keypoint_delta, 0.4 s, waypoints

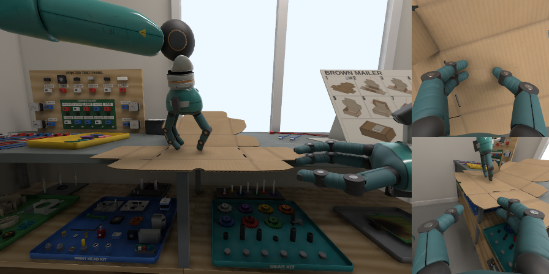R 171 83 259, -88 14 46, 44 -16 88, 60, tips 0 -39 146, 12 38 146, -12 37 146. L -45 75 415, 6 94 34, 94 7 -33, 44, tips 0 31 145, 12 -30 146, -12 -30 147. Base. Head 2 8. Camera 898, 0 14 99, 100 0 0

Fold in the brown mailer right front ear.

R465562477499463523523489522t500500500i500500500m500500500 L501513501507502495487499501t500510502i500500500m500498500 B500500500 E500500
